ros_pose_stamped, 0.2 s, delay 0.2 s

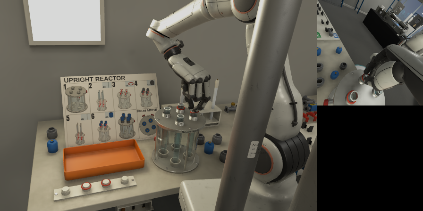R 438 88 246, -7 -9 -99, -71 -70 11, 6, tips 22 54 177, 34 81 179, 9 81 179, -14 57 93, -30 56 84. Base. Camera -405 374 642, 89 -16 -42, -15 -99 7
pose: {position: {x: 0.4376, y: 0.0875, z: 0.2457}, orientation: {x: 0.921, y: -0.385, z: -0.016, w: 0.053}}
gripper: {position: 0.0055}
thumb: {thumb_x: 0.0216, thumb_y: 0.0542, thumb_z: 0.1769}
index: {index_x: 0.0341, index_y: 0.0811, index_z: 0.1787}
middle: {middle_x: 0.0092, middle_y: 0.0811, middle_z: 0.1792}
ring: {ring_x: -0.0139, ring_y: 0.0568, ring_z: 0.0934}
little: {little_x: -0.0305, little_y: 0.0556, little_z: 0.0844}
base: {forward: 0.0000, left: 0.0000, turn_left: 0.000}

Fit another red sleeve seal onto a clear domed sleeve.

pose: {position: {x: 0.4353, y: 0.0856, z: 0.2499}, orientation: {x: 0.922, y: -0.385, z: -0.035, w: 0.037}}
gripper: {position: 0.0165}
thumb: {thumb_x: 0.0216, thumb_y: 0.0483, thumb_z: 0.1769}
index: {index_x: 0.0336, index_y: 0.0851, index_z: 0.1782}
middle: {middle_x: 0.0092, middle_y: 0.0860, middle_z: 0.1784}
ring: {ring_x: -0.0140, ring_y: 0.0572, ring_z: 0.0930}
little: {little_x: -0.0302, little_y: 0.0557, little_z: 0.0839}
base: {forward: -0.0001, left: 0.0000, turn_left: 0.000}
